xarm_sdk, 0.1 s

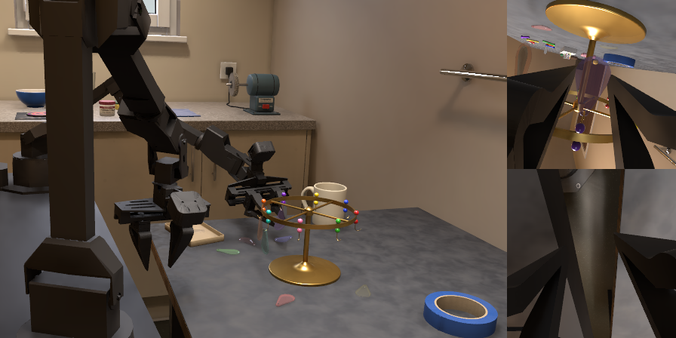R 215 -220 72, -6 1 -100, 99 14 -6, 38. L 501 -75 73, 10 -92 -38, 100 10 2, 27. Camera 11 -1043 436, 39 89 -23, 92 -40 5
right.set_servo_cartesian([214.8, -220.0, 72.3, -176.8, -0.8, 97.8])
right.set_gripper_position(495)
left.set_servo_cartesian([500.9, -75.2, 73.2, 177.3, 67.7, 93.1])
left.set_gripper_position(352)

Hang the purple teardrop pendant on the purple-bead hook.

right.set_servo_cartesian([215.1, -219.8, 72.1, -176.7, -0.8, 97.8])
left.set_servo_cartesian([501.0, -75.4, 73.5, 177.1, 67.8, 92.9])
left.set_gripper_position(545)
